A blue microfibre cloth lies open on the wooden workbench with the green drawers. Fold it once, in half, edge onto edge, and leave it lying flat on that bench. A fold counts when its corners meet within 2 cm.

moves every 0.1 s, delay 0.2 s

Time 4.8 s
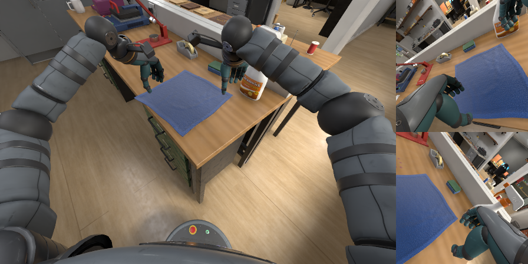C554 R523585365501600499539500592052t515514624i521581626m504581625r488581622l473583609e562547293 L462587371500600499455499411052t515486624i521419626m504419625r488419622l473416609e418557294

R486542516501504501500t501522496i500488498m500494498r500498500 L505537524502506500500t501478496i500512498m500506498r500502500
R491538510501502500500t500502500i500498500m500499500 L504534516502503500500t500498500i500502500m500501500
R496531504t500493501i500503501e483509500 L503529508t500507501i500497501
R500520500e490504501 L502518502
R501507499 L501507499
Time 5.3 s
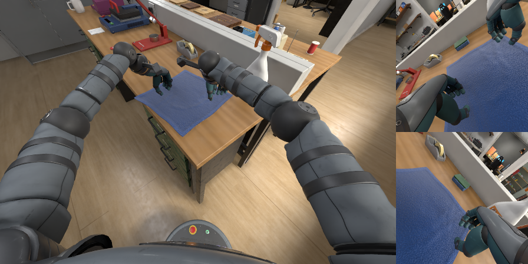C554 R517605372501600500544500590043t515519624i521576625m504577625r488578622l473580609e547554295 L464605382500600500447500415043t515481624i521424625m504423625r488421622l473419609e430562299

hold
hold
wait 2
R502499496 L502498497
L502497496
hold
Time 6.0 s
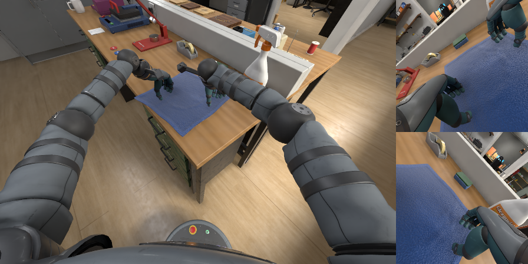C554 R517606372500600500544500590047t515516624i521577626m504578625r488578622l473580609e547555295 L464606382500600500448500415047t515484624i521423626m504422625r488422622l473419609e430563299

hold
hold
R501500497 L501500498
R501502497 L501502498
R502505498 L501504498
R501505498 L501505498
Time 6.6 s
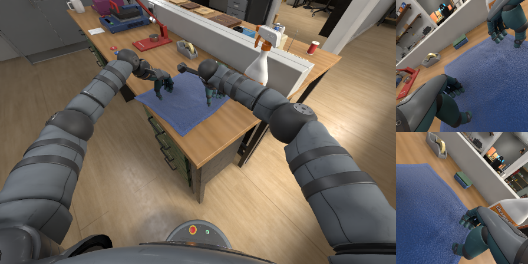C554 R517606372500600500544500590047t515516624i521577626m504578625r488578622l473580609e548555295 L464606382500600500448500415047t515484624i521423626m504422625r488422622l473419609e430563299

R501505498 L501505498
R501505498 L501505498
R501504498 L501504497
R501505497 L501504497
R501499498 L501499498
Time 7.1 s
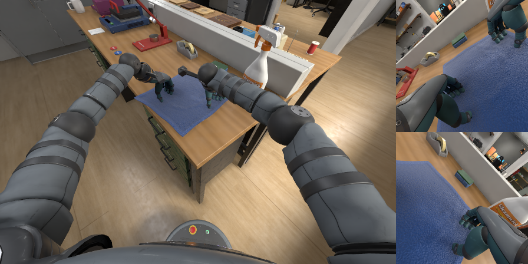C554 R517609372500600501544499590047t515516624i521577626m504578625r488578622l473580609e547556295 L464609382500600501448501415047t515484624i521423626m504422625r488422622l473419609e430565299

hold
hold
hold
hold
hold
R506501492500501500500 L506500494500501500500
